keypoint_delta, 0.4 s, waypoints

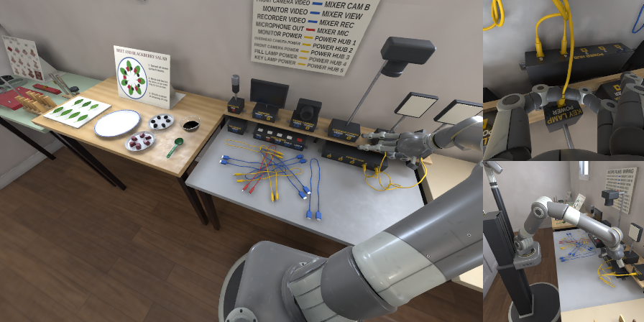R 651 585 509, -14 86 49, -89 -33 33, 0, tips 0 -13 156, 30 109 170, 0 9 159, -30 109 169. Base. Head 16 52. Camera 701, 0 79 62, 100 0 0

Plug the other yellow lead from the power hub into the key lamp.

R501499503500500500500500500t500519488i500495503m500469477r500488507 B500500500 E500500
